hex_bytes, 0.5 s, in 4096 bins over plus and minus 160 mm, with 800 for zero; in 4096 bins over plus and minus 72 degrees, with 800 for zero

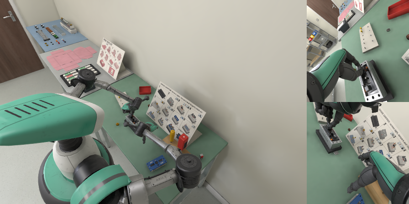R -45 903 630, 0 100 0, 37 0 93, 96, tips 15 -12 123, 21 106 124, 4 106 125, -13 107 122, -28 104 102. L -180 934 834, -6 100 -2, 67 2 -74, 0, tips 16 -35 124, 17 -56 126, 7 -45 63, -10 -43 56, -22 -42 51. Base. Camera 1036, -1 70 72, 100 1 0

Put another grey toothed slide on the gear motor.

8008008008008008000008008008008008008008008008008008008008008008007F3803886800800800FFF800800800800800800800800800800800800800800800800800800
